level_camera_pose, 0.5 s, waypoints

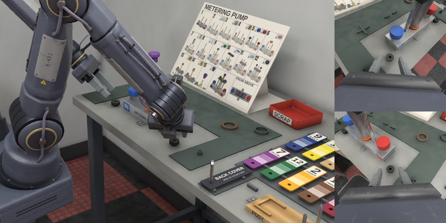R 34 571 1113, 10 71 70, 99 0 -15, 46. L -173 571 1393, 70 71 -11, -15 -1 -99, 48. Base. Camera 620, 1 42 91, 100 -3 0
R509643528510571570599500485046 L457643598570571489485499401048 B500500500

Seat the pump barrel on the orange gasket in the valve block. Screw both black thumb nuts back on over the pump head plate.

R509651533510571570599500485020 L462651598570571490486500401021
